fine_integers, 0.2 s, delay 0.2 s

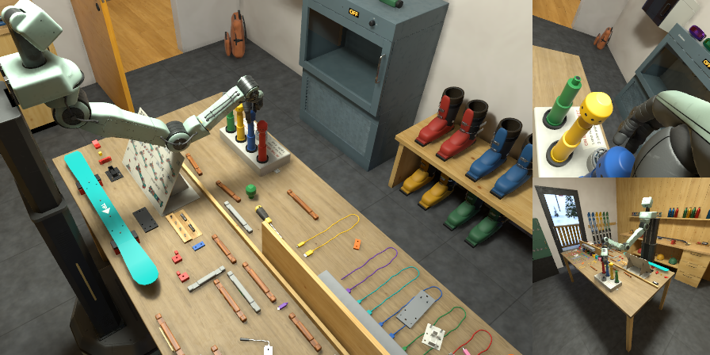R 783 -2 1085, 0 0 -100, 71 71 0, 58, tips 20 17 148, 31 95 150, 8 95 150, -13 48 79. Base. Camera -78 -1358 2298, 40 58 -71, 82 -57 0
78265,-189,108456,-12027,-29019,17,5837,1950,1731,14839,3129,9474,14996,836,9482,14972,-1332,4846,7948,0,0,0

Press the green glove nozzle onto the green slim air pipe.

78278,-196,109443,-12026,-29018,19,5812,1949,1757,14838,3128,9457,14968,770,9499,14955,-1334,4845,7961,-8,0,-1
